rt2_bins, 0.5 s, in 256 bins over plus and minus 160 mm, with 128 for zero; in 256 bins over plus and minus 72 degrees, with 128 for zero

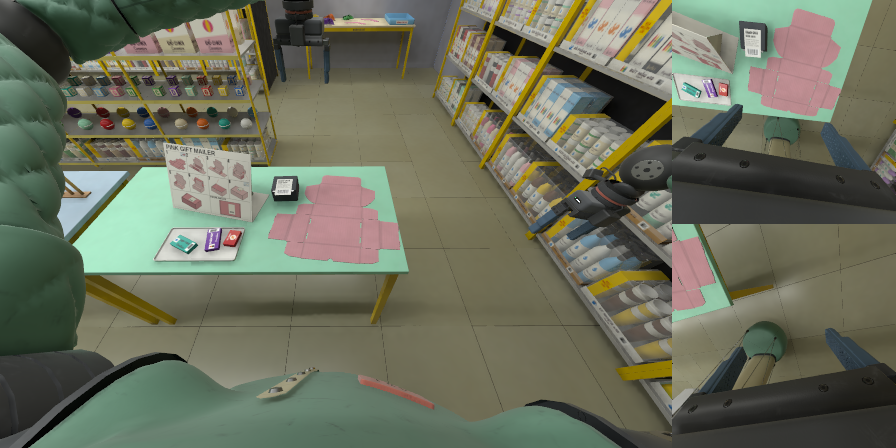R 560 -534 321, -1 20 -98, 7 -98 -20, 110. L 833 162 577, 0 0 -100, 0 -100 0, 110. Base. Head 6 50. Camera 139 4 793, 63 7 -77, 10 -99 0

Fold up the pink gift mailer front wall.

0 137 189 68 136 127 142 0 128 128 128 128 128 128 0 128 128 128 128 128
